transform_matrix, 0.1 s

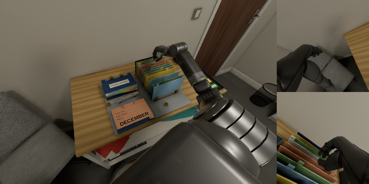R 517 -573 204, 32 -8 -94, 92 -19 33, 7, tips 15 36 124, 24 58 125, 6 58 125, -10 40 66, -21 39 59. L 525 172 441, 0 0 -100, -100 0 0, 96, tips 15 12 123, 21 -106 124, 4 -106 125, -13 -107 122, -28 -104 102. Base. Head -38 50. Camera 53 -49 663, 50 -39 -77, -62 -79 0
right matrix: 0.205 0.925 0.320 0.517 0.979 -0.190 -0.076 -0.573 -0.009 0.329 -0.944 0.204; gripper: 0.007; thumb: 0.015 0.036 0.124; index: 0.024 0.058 0.125; middle: 0.006 0.058 0.125; ring: -0.010 0.040 0.066; little: -0.021 0.039 0.059
left matrix: 0.001 -1.000 0.000 0.525 -1.000 -0.001 0.001 0.172 -0.001 0.000 -1.000 0.441; gripper: 0.096; thumb: 0.015 0.012 0.123; index: 0.021 -0.106 0.124; middle: 0.004 -0.106 0.125; ring: -0.013 -0.107 0.122; little: -0.028 -0.104 0.102
base: 0.000 0.000 0.000
head: -0.664 0.873

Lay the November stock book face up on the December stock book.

right matrix: 0.247 0.938 0.242 0.508 0.969 -0.239 -0.060 -0.568 0.001 0.249 -0.968 0.201; gripper: 0.008; ring: -0.010 0.041 0.065; little: -0.022 0.040 0.059
left matrix: 0.001 -1.000 -0.001 0.525 -1.000 -0.001 0.000 0.172 0.000 0.001 -1.000 0.441
